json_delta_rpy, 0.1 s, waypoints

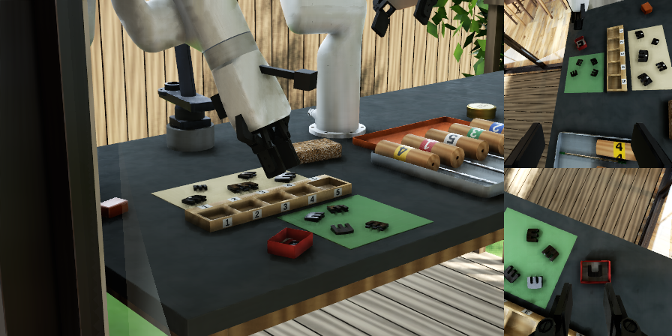R 560 -112 934, 39 24 -89, 53 -85 0, 35. L 384 238 1084, 37 -59 -71, -93 -22 -31, 89. Camera 1568 -692 1270, -84 45 -29, 47 88 -1

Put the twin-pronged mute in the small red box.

{"right": {"position": {"x": -3.1, "y": -0.6, "z": 3.7}, "rotation": {"roll": 0.0, "pitch": 0.1, "yaw": 0.7}}, "left": {"position": {"x": -0.1, "y": 0.0, "z": 0.1}, "rotation": {"roll": 0.1, "pitch": 0.0, "yaw": 0.0}}}
